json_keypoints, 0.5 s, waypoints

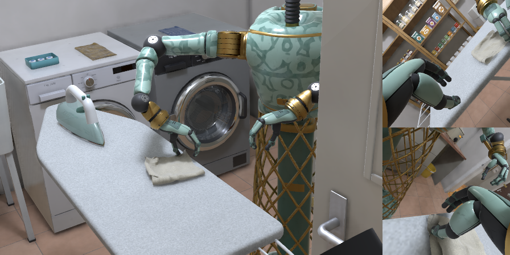R 285 -270 897, -1 17 -99, -3 99 17, 40, tips 12 13 104, 18 65 106, 3 66 105. L 366 -32 986, 27 -31 -91, -57 71 -41, 32, tips 13 -17 105, 18 -62 106, 3 -62 105. Camera 1613 223 1642, -85 -30 -42, -31 95 -6
{"right": {"points": [286.2, -290.3, 1015.5, 286.4, -299.9, 892.1, 284.5, -240.5, 902.2], "thumb": [12.4, 12.7, 104.5], "index": [17.9, 65.4, 105.7], "middle": [3.1, 65.6, 105.3]}, "left": {"points": [333.6, 4.7, 1096.1, 350.7, -13.5, 975.9, 380.5, -50.5, 996.9], "thumb": [12.7, -17.1, 104.5], "index": [17.9, -61.6, 105.6], "middle": [3.0, -61.9, 105.1]}}

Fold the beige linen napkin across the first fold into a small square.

{"right": {"points": [285.7, -289.6, 1023.7, 286.2, -297.3, 900.6, 283.8, -240.5, 910.5], "thumb": [15.2, 15.3, 104.6], "index": [17.9, 65.5, 105.7], "middle": [3.1, 65.7, 105.2]}, "left": {"points": [333.4, 4.1, 1096.4, 350.3, -13.6, 976.1, 380.2, -50.5, 997.0], "thumb": [12.7, -16.9, 104.4], "middle": [3.1, -61.9, 105.1]}}
